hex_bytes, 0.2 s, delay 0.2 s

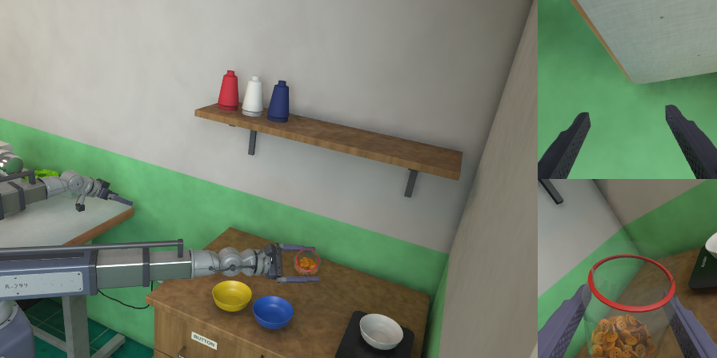R 200 670 1006, 96 10 25, 14 61 -78, 75. L -486 779 1492, 49 56 67, -80 0 60, 80. Camera 1598, 4 39 92, 99 -11 0

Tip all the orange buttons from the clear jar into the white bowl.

9068A69FE7C6847A412FB8007FC803800800800000
